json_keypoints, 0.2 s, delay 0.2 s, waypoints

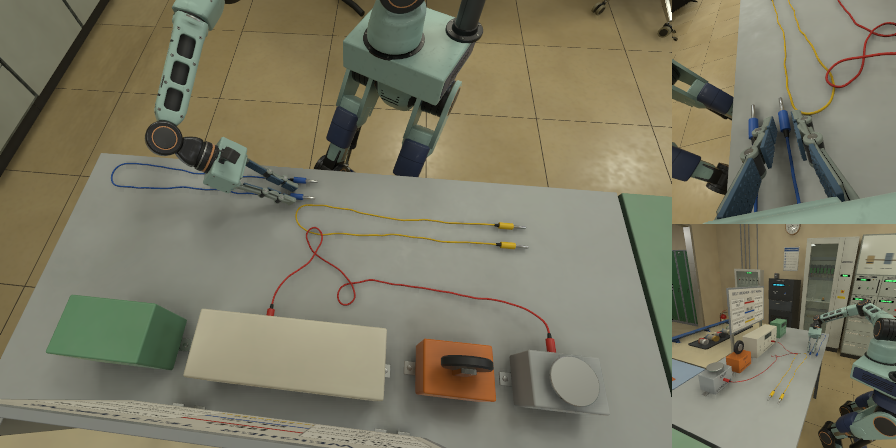R 466 -31 28, -36 70 -61, 89 45 -1, 25. Camera 769 321 754, -36 -26 -90, -54 84 -3
{"arm": {"points": [509.5, -115.6, 101.3, 446.4, -41.3, 27.8, 486.3, -21.3, 27.4]}}

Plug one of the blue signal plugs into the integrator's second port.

{"arm": {"points": [507.9, -112.1, 94.0, 444.2, -38.1, 20.8, 483.8, -17.7, 20.5]}}
